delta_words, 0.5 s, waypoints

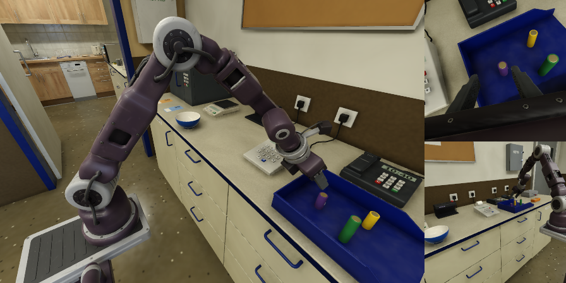R 294 366 398, 61 76 23, 35 0 -94, 60. Camera 509, 0 53 85, 100 0 0

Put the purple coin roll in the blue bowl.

R right 51 down 71 away 2 tipaway 1 cw 1 tipright 2
